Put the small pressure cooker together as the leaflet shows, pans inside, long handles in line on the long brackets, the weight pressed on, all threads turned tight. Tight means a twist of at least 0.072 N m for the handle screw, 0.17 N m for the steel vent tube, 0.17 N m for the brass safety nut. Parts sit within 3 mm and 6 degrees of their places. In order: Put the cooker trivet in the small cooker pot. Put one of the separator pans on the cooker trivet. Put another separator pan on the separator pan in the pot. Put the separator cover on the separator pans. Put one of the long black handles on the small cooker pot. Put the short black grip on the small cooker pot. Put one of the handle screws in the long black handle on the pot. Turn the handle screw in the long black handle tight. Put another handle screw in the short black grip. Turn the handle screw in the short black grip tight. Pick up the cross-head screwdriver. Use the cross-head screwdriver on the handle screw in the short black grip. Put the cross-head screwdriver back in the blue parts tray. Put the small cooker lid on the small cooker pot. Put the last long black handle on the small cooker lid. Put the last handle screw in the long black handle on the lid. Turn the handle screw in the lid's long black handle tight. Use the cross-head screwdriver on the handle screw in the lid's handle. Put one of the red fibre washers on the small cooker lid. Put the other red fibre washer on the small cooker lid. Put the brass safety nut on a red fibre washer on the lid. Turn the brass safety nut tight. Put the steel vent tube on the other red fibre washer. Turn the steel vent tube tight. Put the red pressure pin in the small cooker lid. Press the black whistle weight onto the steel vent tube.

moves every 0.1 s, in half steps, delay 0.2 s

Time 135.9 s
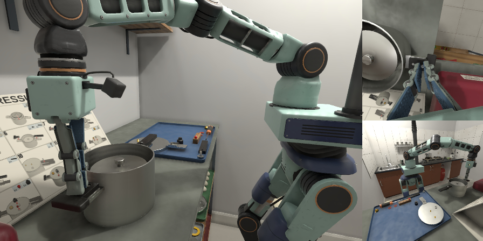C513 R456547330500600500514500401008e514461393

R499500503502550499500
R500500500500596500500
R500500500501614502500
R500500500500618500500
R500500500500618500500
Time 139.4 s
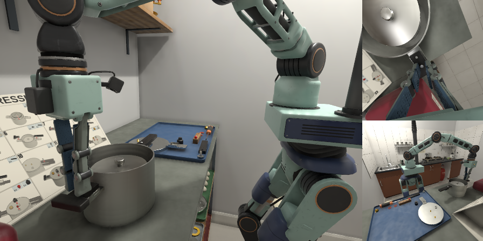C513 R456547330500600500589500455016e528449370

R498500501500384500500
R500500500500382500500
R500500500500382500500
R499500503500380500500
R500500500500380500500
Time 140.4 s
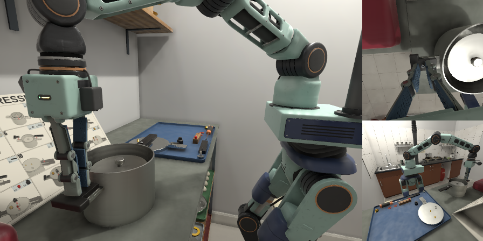C513 R456547330500600500484500599016e522451382

R500500500500382500500
R501500502500382500500
R500502500500382500500
R500502500500382500500
R500500500500382500500e487516516
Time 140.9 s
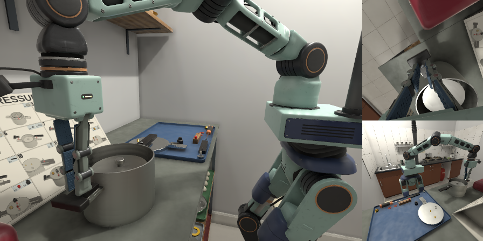C513 R456547330500600500404500528016e519454386

R500500500500382500500
R500502500500382500500
R500500500500382500500
R501500502500382500500
R500500500500384500500
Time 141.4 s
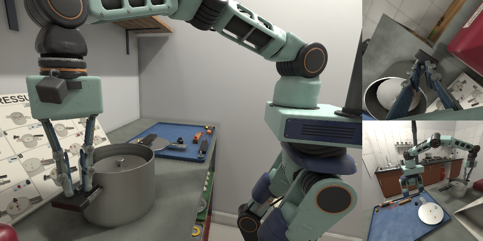C513 R456547330500600500434500425016e516458390

R500500500500380500500e490518514
R500502500500408500484
R498502501500456500500
hold
hold
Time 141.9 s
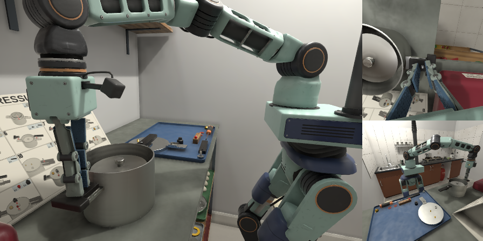C513 R456547330500600500514500401008e514461392

hold
hold
R500500500500528500500
R500500500500574500500
R500500500500608500500
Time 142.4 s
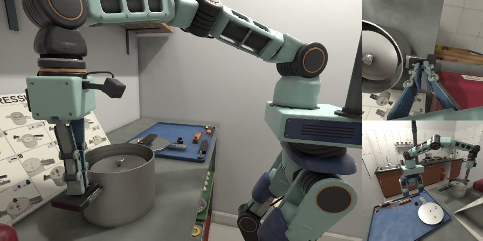C513 R456547330500600500506500400008e515461392

R500500500500618500500
R500498500500618500500
R500498500500618500500e506488491
R500498500502616499500
R500498500502618499500
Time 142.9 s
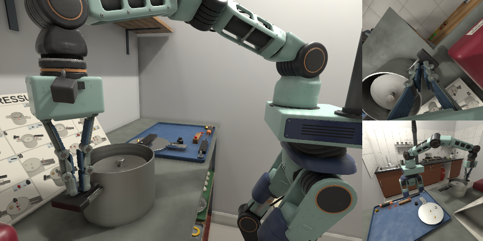C513 R456547330500600500415500448008e517457389

R500498500501618502500
R500498500501616502500
R500498500500620500500
R500498500500618500500
R500498500500618500500e508492487
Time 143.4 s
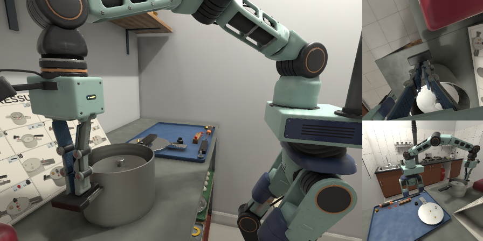C513 R456548330500600500416500555008e519453385

R500498500500616500500
R500498500500618500500
R500498500500620500500
R500498500500616500500
R500498500500616500500
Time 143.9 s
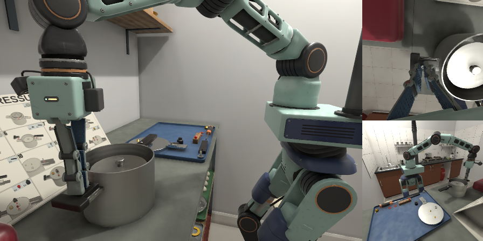C513 R456548330500600500525500597008e522451380

R500498500500618500500
R500498500500620500500
R500498500500620500500
R500498500500618500500e509498484
R500498500502618499500
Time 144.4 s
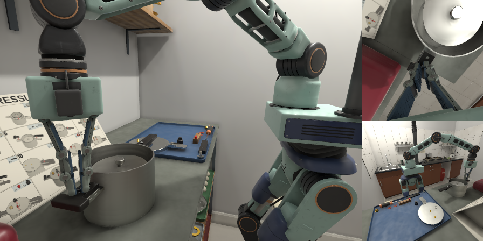C513 R456548330500600499595500531008e526449375

R500498500500616500500
R500498500501592502500
R500498500501544502500
hold
hold
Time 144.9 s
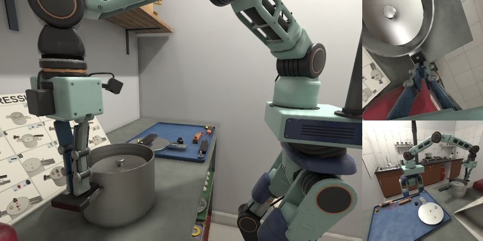C513 R456548330500600500585500447008e528449371

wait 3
R500496500
hold
hold
R500496500500500500510
R500496500500500500508
hold
hold
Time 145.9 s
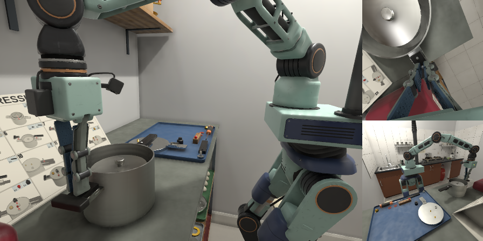C513 R456547330500600500585500447016e528449371

R500502500500474500500
R500502500500426500500
R501502502500394500500
R500500500500382500500
R500500500500382500500
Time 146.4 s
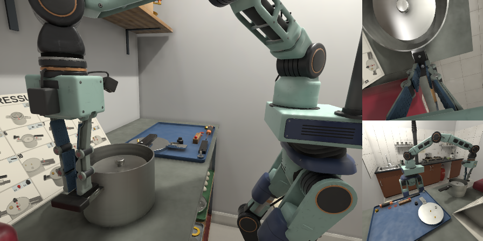C513 R456547330500600500600500504016e527449373

R500500500500382500500
R500500500500382500500e483508524
R500500500500382500500
R500500500500384500500
R502500499500380500500
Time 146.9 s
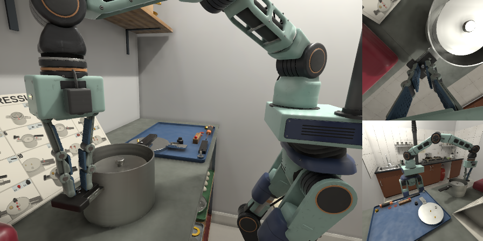C513 R456547330500600500539500592016e523450379

R500500500500382500500
R500502500500384500500
R498500501500382500500
R500500500500382500500
R500500500500380500500
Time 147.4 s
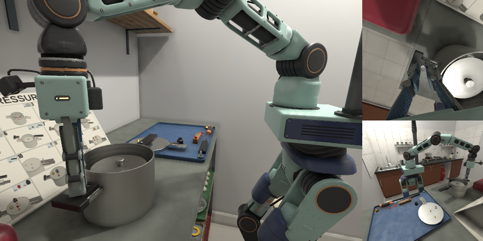C513 R456547330500600500443500582016e521452383

R500500500500382500500e486514519
R500500500500384500500
R498500501500382500500
R500502500500384500500
R500500500498384501500
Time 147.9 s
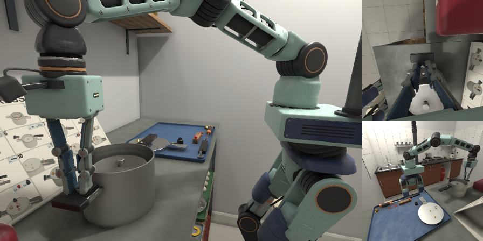C513 R456547330500600500401500483016e517456388

R501500502498382501500
R500500500500380500500
R502502499500382500500e489520512
R500500500500380500500
R499500503500408500484
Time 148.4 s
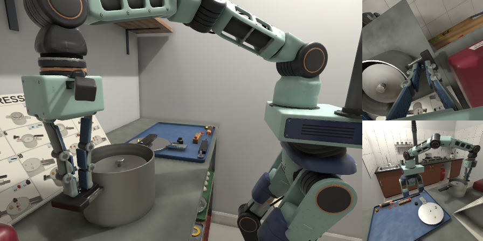C513 R456547330500600500483500401016e515459391

R499500498498456501500
hold
R500500500500500500500
hold
hold
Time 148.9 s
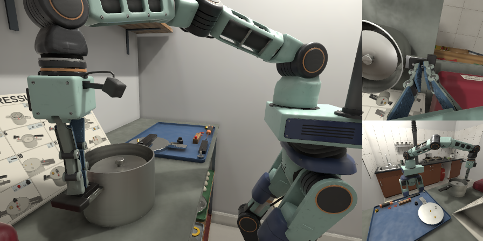C513 R456547330500600500514500401008e514461392

R500500500500528500500
R500500500500576500500
R500500500500608500500
R500500500502616499500
R500500500502618499500e506492488
